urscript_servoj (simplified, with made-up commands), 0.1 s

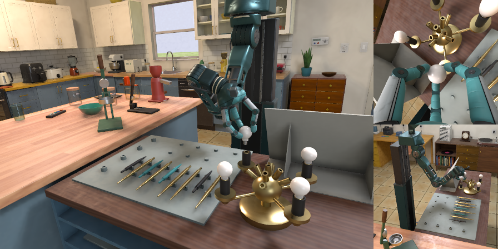R joints 6 27 110 77 -107 127, 492 131 211, 12 48 -87, 5 -88 -48, 35, tips 0 -23 152, 24 14 152, -23 13 152. Torso joints 743. Base. Camera 1201 335 481, -82 -48 -31, -49 87 -6
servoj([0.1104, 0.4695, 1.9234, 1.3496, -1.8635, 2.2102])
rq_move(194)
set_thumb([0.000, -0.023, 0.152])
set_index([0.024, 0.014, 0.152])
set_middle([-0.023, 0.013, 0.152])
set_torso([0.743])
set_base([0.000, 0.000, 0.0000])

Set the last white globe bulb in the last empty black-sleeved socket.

servoj([0.1084, 0.4421, 1.9003, 1.3462, -1.8519, 2.1617])
rq_move(220)
set_thumb([0.000, -0.012, 0.148])
set_index([0.011, 0.006, 0.147])
set_middle([-0.009, 0.007, 0.146])
